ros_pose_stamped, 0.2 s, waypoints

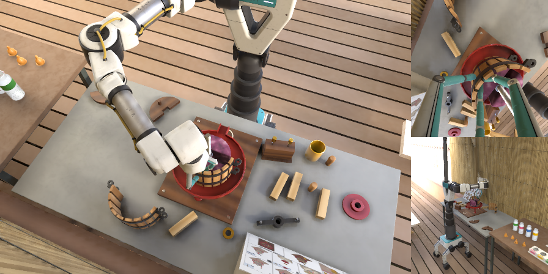R 536 -30 213, -14 0 -99, -99 -1 14, 13, tips 0 -16 197, 6 8 199, -9 8 198. Base. Camera 855 126 1091, -45 -18 -88, -33 94 -2
pose: {position: {x: 0.5365, y: -0.0296, z: 0.2134}, orientation: {x: 0.708, y: -0.702, z: -0.050, w: 0.053}}
gripper: {position: 0.0132}
thumb: {thumb_x: 0.0000, thumb_y: -0.0165, thumb_z: 0.1969}
index: {index_x: 0.0060, index_y: 0.0082, index_z: 0.1988}
middle: {middle_x: -0.0095, middle_y: 0.0079, middle_z: 0.1976}
base: {forward: 0.0000, left: 0.0000, turn_left: 0.000}

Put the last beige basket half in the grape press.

pose: {position: {x: 0.5364, y: -0.0297, z: 0.2135}, orientation: {x: 0.708, y: -0.702, z: -0.050, w: 0.053}}
gripper: {position: 0.0205}
thumb: {thumb_x: 0.0000, thumb_y: -0.0171, thumb_z: 0.1985}
index: {index_x: 0.0142, index_y: 0.0102, index_z: 0.1988}
middle: {middle_x: -0.0141, middle_y: 0.0090, middle_z: 0.1986}
base: {forward: 0.0000, left: -0.0001, turn_left: 0.000}
